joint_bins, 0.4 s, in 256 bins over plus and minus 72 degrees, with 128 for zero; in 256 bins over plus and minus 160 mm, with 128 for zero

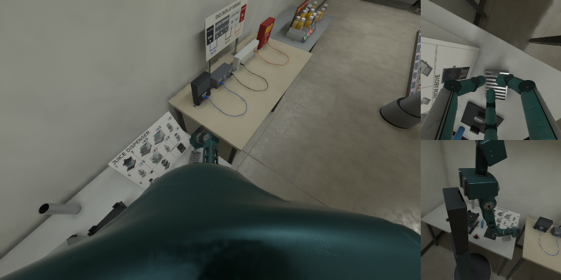R joints 10 10 74 48 -60 117, 501 27 87, 8 21 -98, -77 -61 -19, 23, tips 0 -20 152, 17 10 153, -17 10 153. Torso joints 773. Base. Camera 94 -10 930, 47 -7 -88, -15 -99 0

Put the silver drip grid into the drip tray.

128 129 126 129 129 127 39 128 128 128 128 128 128 128 128 128 128 128 128 128
